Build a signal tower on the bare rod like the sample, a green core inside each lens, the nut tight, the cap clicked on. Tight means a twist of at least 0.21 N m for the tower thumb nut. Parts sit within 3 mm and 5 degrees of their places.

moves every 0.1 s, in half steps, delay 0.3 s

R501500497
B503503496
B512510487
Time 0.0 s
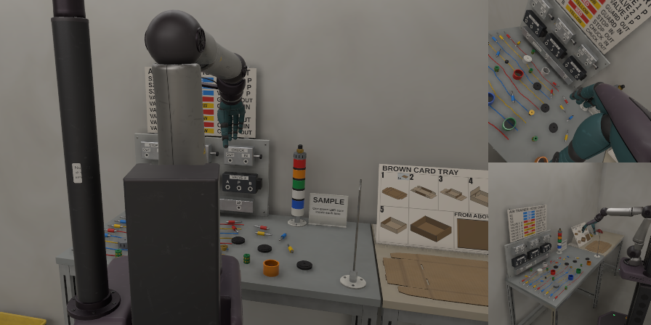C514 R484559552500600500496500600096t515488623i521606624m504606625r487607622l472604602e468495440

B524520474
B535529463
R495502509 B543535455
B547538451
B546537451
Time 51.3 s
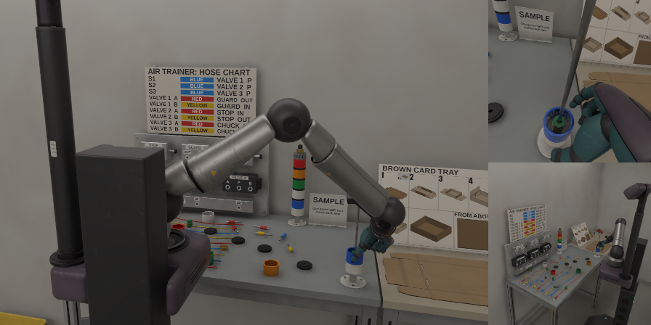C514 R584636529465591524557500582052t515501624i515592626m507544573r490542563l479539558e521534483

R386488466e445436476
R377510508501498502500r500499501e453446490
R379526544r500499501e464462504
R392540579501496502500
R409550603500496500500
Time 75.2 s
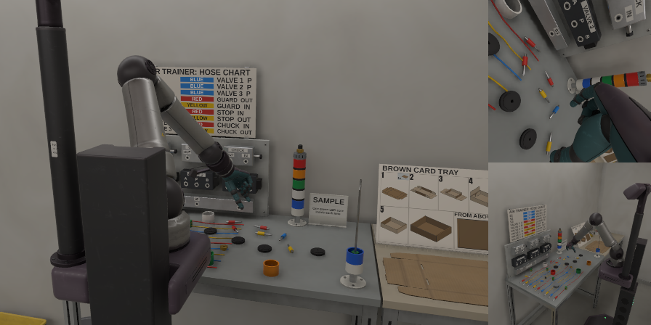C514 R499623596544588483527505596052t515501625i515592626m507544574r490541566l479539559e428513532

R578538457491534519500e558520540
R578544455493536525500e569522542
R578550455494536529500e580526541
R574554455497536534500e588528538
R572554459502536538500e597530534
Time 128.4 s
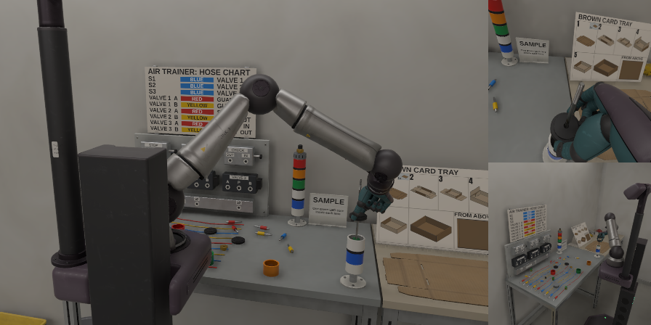C514 R580614536466590526562500579030t515514625i515574626m506544568r490541561l478540555e508525512

R498526497
hold
hold
hold
R497500500500496500500t500503500i500497500
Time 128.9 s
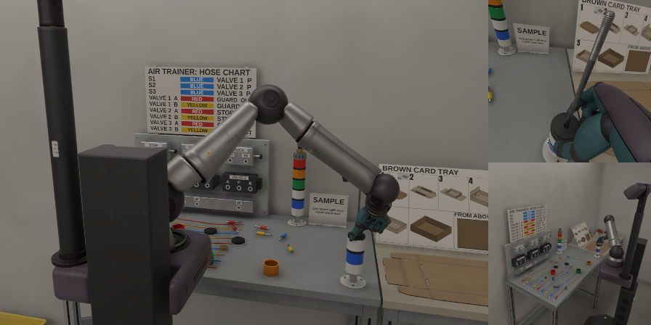C514 R580624536467591526562500579030t515514625i515574626m506544568r490541561l478540555e512529512

R497500500500492500500t500501500i500499500
R497498500500490500500t500499500i500501500
R500496497500492500500t500497500i500503500
R511488485500494500500t500495500i500505500
R521478468t500491500i500511500m500500503r500500502l500500502
R524466444t500496500i500509500m500500504
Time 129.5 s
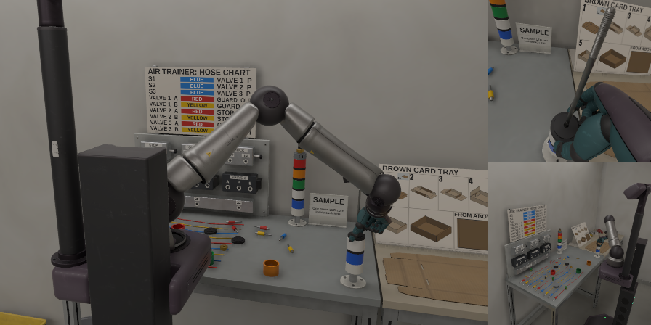C514 R580625536466591525559500581031t515513625i515575626m506544568r490541561l478540555e513530512

R512460423t500499500i500505500m500500504
R479460415m500500503r500500502l500500502
R441466417r500500502
R406478439e452442487
R382488468500498500500r500499501e440438501
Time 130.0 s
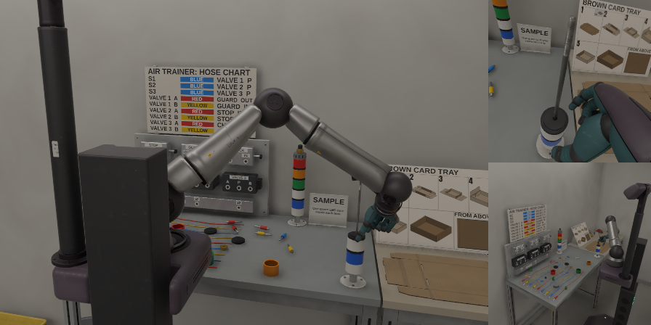C514 R583619525465591524557500582042t515508625i515586626m506544573r490541563l478540557e514529507

R369500505r500499501l501499501
R363508531500496500500
R360514552500494500500r500500501
R363516563501492502500r500500501
R366518570500492503500
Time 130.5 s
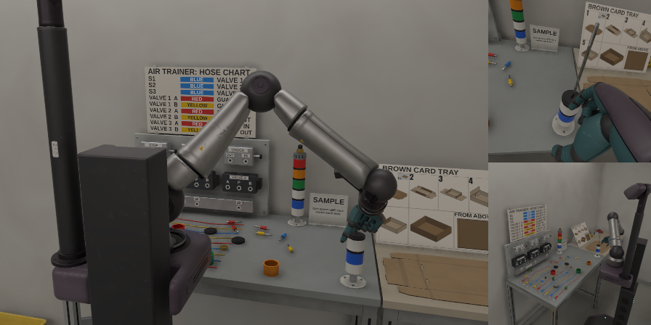C514 R565617519466591524557500582041t515508625i515585626m506544574r490541565l478539559e502517506

R369520575498490501500e429464518
R371520581498488501500
R374522585500486500500
R376522585500484500500
R378522587500482500500
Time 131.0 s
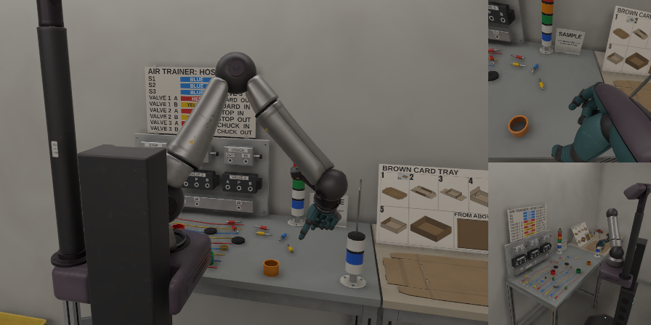C514 R538620532464591522553500585041t515508625i515585626m506544574r490540566l479539559e488508509

R380522587500480500500
R379522588500478500500
R378524587500474500500
R378524587500472500500
R378524584500468500500
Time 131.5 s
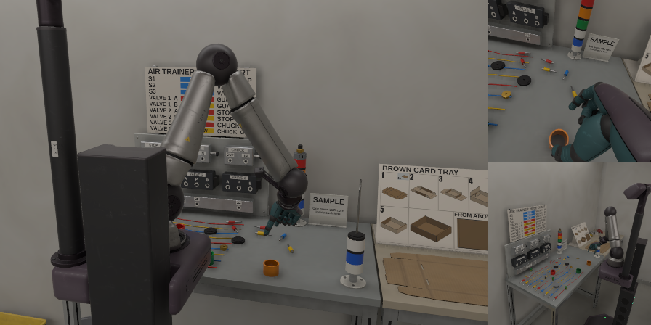C514 R514625549462591518543500590041t515508625i515585626m506544574r490540566l479539559e478505512

R378524584501464502500
R378524584501460502500e477514548
R375524583501458502500e477518553
R374526582500456500500
R373526580502454499500
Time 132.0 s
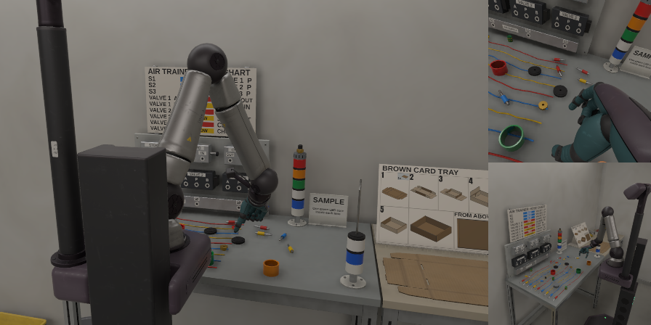C514 R490630566459591509523501597041t515508625i515585626m506544574r490540566l479539559e473506518

R375526579502452499500
R375526576502450499500
R376526573501448502500
R376526571501448502500
R374526572501450502500
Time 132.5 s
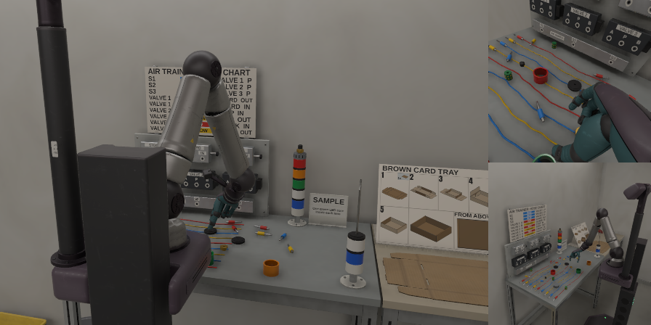C514 R463636584458591494488501599041t515508625i515585626m506544574r490540566l479539559e469511529

R372526571500450500500e454548570
R369526571500454500500e445552568
R369528568500458500500e441554566
R371528564501468502500e443552558
R378526559503480500500
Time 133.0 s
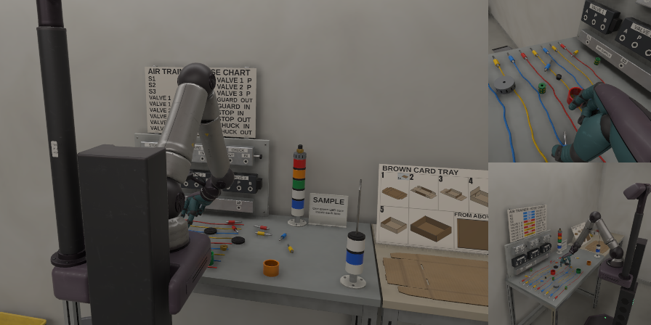C514 R441641597462590481457501591041t515508625i515585626m506544574r490540566l479539559e461520543

R395522550503490500500
R418516536
R449510521
R475504510500500500500
hold
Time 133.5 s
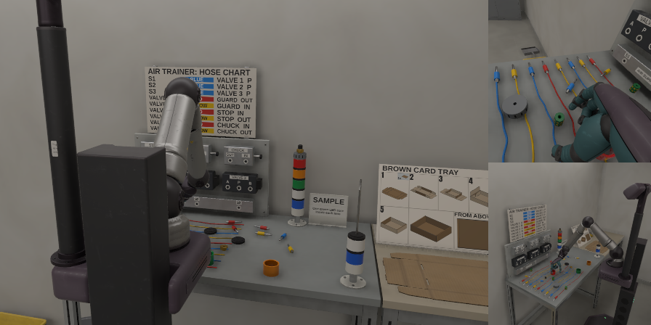C514 R417646609465590475442500581041t515508625i515585626m506544574r490540566l479539559e451528552

hold
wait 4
R505498497
hold
R505498497
hold
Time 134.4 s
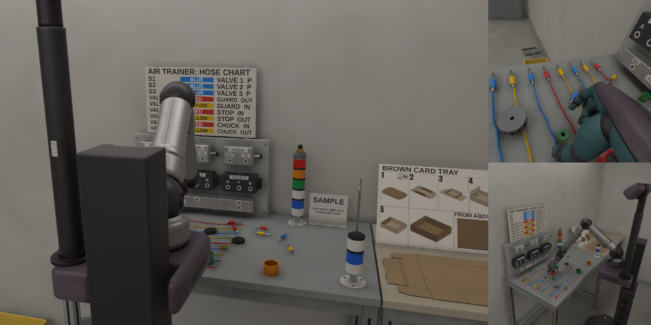C514 R412647611466590475442501581041t515508625i515585626m506544574r490540566l479539559e450530553

hold
R503506498t500502500
R503514498t500503500i500498500
R502522496
R500524497t500503500
R500526497t500503500i500498500
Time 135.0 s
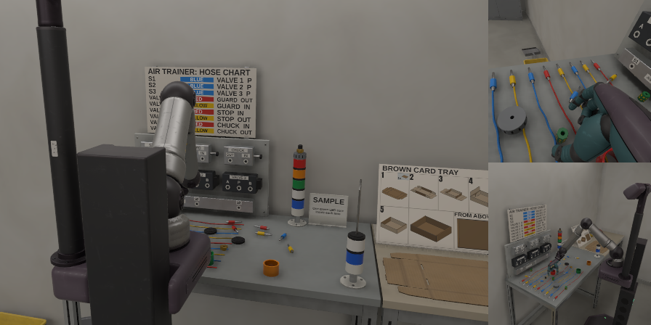C514 R413648611466590475442501581040t515509625i515585626m506544574r490540566l479539559e450530553

R502528499t500503500
R503530498t500503500i500497500
R502528499t500503500
R500524497t500503500i500496500
R500520497t500503500i500495500
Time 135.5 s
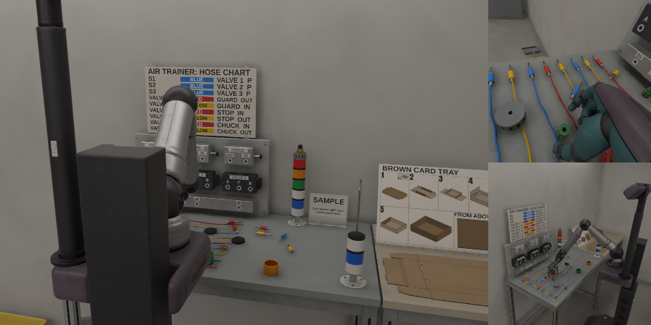C514 R413654611466590475442501581034t515513625i515582626m506544574r490540566l479539559e451534556

R500514497t500504500i500494500
R502512499t500504500i500493500
R502506499t500504500i500493500
Rt500504500i500492500
Rt500504500i500492500
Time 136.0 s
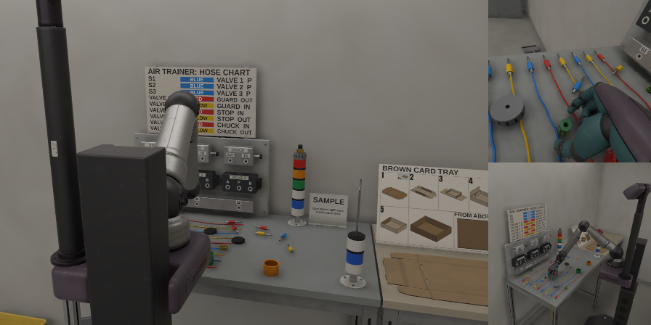C514 R413658611466590475442501581026t515518625i515575626m506544574r490540566l479539559e452537558

Rt500505499i500492499
Rt500505499i501492499
Rt500505500i501493500
hold
Rt500503500i500495500
